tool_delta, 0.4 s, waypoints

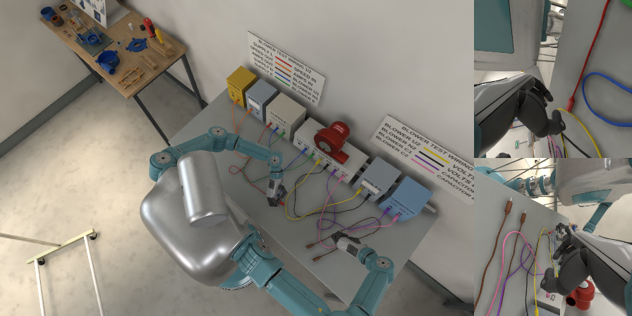R 317 1220 186, 21 77 61, -95 0 32, 13, tips 18 27 107, 18 67 108, 6 43 74. L 74 1315 361, 50 77 -40, 63 0 78, 13, tips 17 -27 106, 17 -67 108, 6 -44 74. Base. Camera 1358, -10 91 41, 99 11 0

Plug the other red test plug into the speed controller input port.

R500500500500500500501t500500500i500500500m500500500 L526501535495500494501t500500499i500501500m500500500
